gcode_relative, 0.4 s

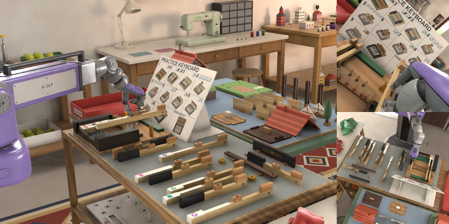R 618 316 141, 0 -1 -100, 99 10 0, 3, tips 15 32 122, 15 68 123, 7 33 70, -8 29 64, -17 31 56. Base. Camera -21 -1326 714, 41 86 -31, 90 -44 -4

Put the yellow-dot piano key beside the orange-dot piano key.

G91 G1 X-9.5 Y99.2 Z-4.1 A0.0 B0.0 C0.0 S0.0
